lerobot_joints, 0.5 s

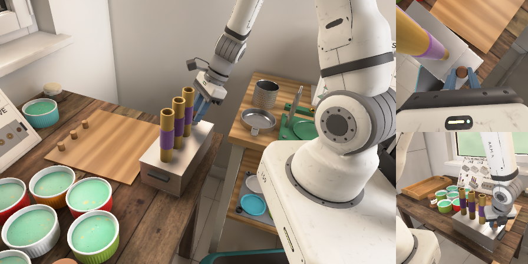R joints 65 30 133 60 25 -138, 301 -320 81, 36 10 -93, 29 -96 1, 26. Torso joints 534. Base. Camera 418 365 561, -15 -77 -62, -99 12 9
{"j1.pos": 64.8, "j2.pos": 30.1, "j3.pos": 132.8, "j4.pos": 59.7, "j5.pos": 25.2, "j6.pos": -138.1, "grip.pos": 24, "t1.pos": 533.7, "forward.pos": 0.0, "left.pos": 0.0, "turn_left.pos": 0.0}

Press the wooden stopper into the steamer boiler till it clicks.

{"j1.pos": 64.9, "j2.pos": 30.2, "j3.pos": 132.7, "j4.pos": 59.5, "j5.pos": 25.3, "j6.pos": -138.0, "grip.pos": 46, "t1.pos": 533.7, "forward.pos": 0.0, "left.pos": 0.0, "turn_left.pos": 0.0}
